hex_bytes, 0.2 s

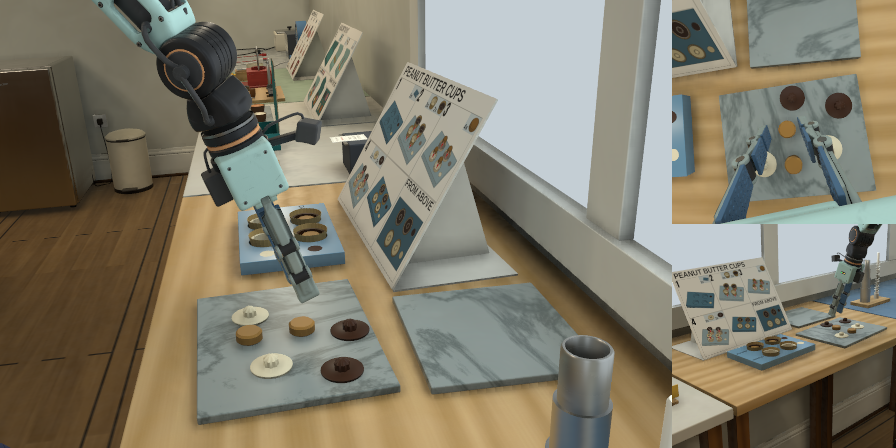R -66 347 741, 30 95 10, 30 0 -95, 45. Camera 436, -2 36 93, 100 5 0

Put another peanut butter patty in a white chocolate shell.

7C87FB8C57FA80181CAD0
